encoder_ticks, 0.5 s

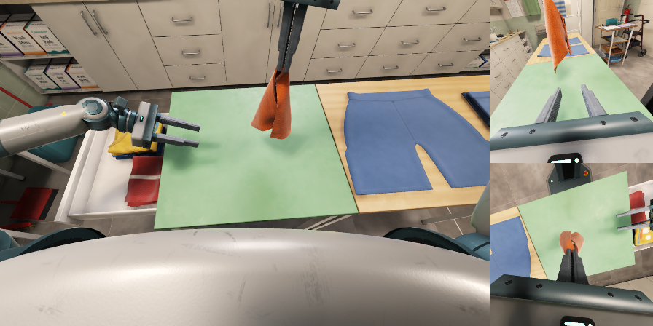R joints 117 29 -95 113 -65 89 103, 495 -85 1197, -1 0 -100, 34 94 0, 3. L joints 56 68 -81 118 -46 36 -79, 466 158 970, 3 -91 -42, -100 -4 0, 50. Torso joints 763. Base. Head 0 63. Camera 118 2 1467, 45 0 -89, 0 -100 0
3375,2375,971,3333,1307,3057,3218,3,2685,2825,1122,3392,1530,2452,1145,50,763,0,0,2048,2048,2766

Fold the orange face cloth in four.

3379,2374,974,3330,1312,3061,3218,3,2641,2806,1158,3371,1597,2464,1072,37,763,0,0,2048,2048,2766
